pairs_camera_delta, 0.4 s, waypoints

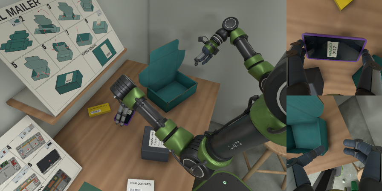R 306 -174 1042, -32 62 72, 72 -34 61, 42, tips 0 -30 129, 12 29 131, -12 29 131. L -76 69 889, -14 65 75, 37 -67 64, 126, tips 0 80 143, 12 -80 143, -12 -80 143. Camera 740, -1 -71 -70

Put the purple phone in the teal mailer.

R: position x=+0 y=+0 z=+0 rotation rx=+0.0 ry=+0.0 rz=+0.0 thumb thumb_x=+0 thumb_y=-1 thumb_z=+0 index index_x=+0 index_y=+0 index_z=+0 middle middle_x=+0 middle_y=+0 middle_z=+0 | L: position x=+104 y=-53 z=+1 rotation rx=-2.5 ry=+10.8 rz=+5.7 thumb thumb_x=+0 thumb_y=-17 thumb_z=+6 index index_x=+0 index_y=+15 index_z=+6 middle middle_x=+0 middle_y=+14 middle_z=+5
